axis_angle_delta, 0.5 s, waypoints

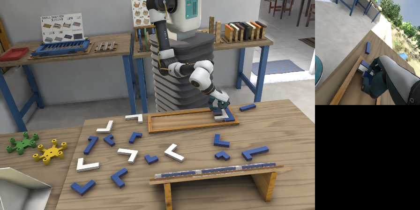R 454 -160 856, 0 0 -100, 49 87 0, 8, tips 18 30 107, 18 62 108, 7 45 63, -10 42 56, -22 42 51. Base. Camera 1164 -944 1536, -73 44 -52, 56 83 -8

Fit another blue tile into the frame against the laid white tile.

position: 0.0 0.0 -0.7; rotation: 0.00 0.25 0.97 2.9; gripper: 0.0; thumb: 0.0 1.1 -0.5; index: 0.2 -1.2 -0.6; middle: 0.0 0.0 0.0; ring: 0.0 0.0 0.0; little: 0.1 0.0 0.0
base: 0.0 0.0 0.0
